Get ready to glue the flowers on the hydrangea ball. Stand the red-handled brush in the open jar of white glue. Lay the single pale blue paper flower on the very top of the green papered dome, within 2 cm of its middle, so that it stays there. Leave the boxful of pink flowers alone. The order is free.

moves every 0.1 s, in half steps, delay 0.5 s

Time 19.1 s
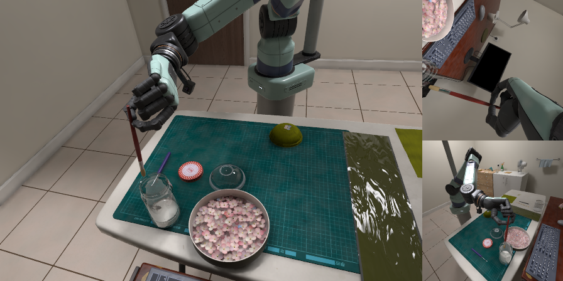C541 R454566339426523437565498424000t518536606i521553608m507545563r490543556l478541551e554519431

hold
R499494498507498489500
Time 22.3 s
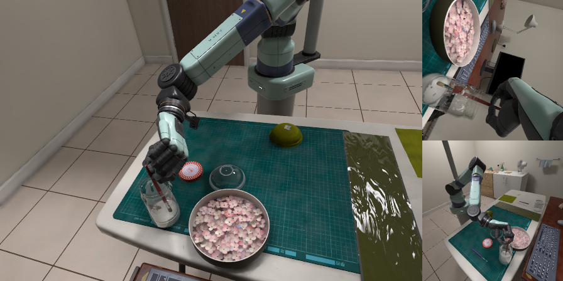C541 R455600337433542439566497425000t518536606i519553609m507545565r490543557l479542552e547532421

Rt500490500i499513499m500500502r500500502l500499502
Rt500494501i499511500m500499505r500498504l500498504
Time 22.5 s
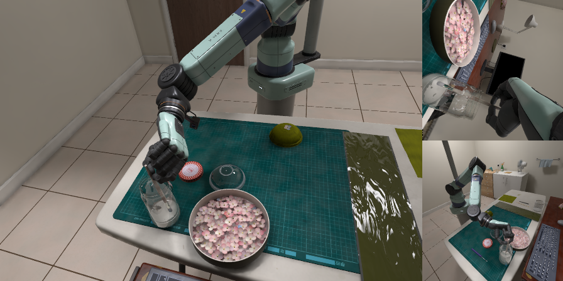C541 R455601337433542439566497425000t518536606i519553609m507545565r490543557l479542552e547532421

Rt500498499m500499507r500500504l500499503
Ri499502500r500498505l500500503
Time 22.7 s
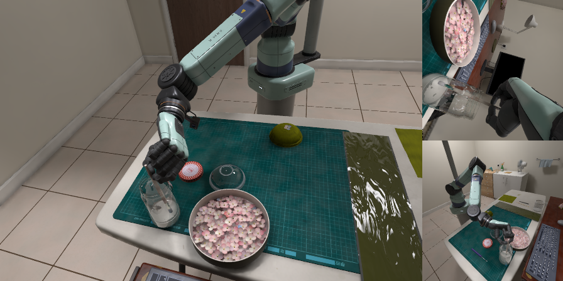C541 R455601337433542439566497425000t518536607i519553608m507545565r490543557l479542552e547532421

R503496503t499491499i498510499m500500505r500499504l500500503
R510484509l500500502
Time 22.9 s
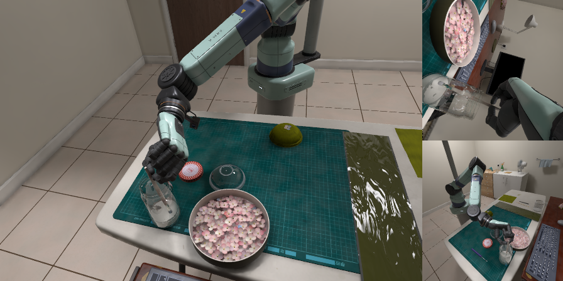C541 R455601337433542439566497425000t518534607i519554608m507545565r490543557l479542552e547532421

R525468525505500496500r500500502l500500502
R546448548515500487500e539434546
